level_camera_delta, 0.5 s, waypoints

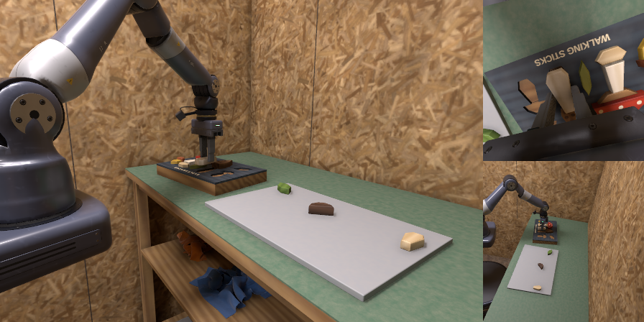R -111 200 962, 0 100 0, -67 0 75, 29. Camera 286, 0 22 98, 100 0 0

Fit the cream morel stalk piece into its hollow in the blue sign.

R503505499500499500491
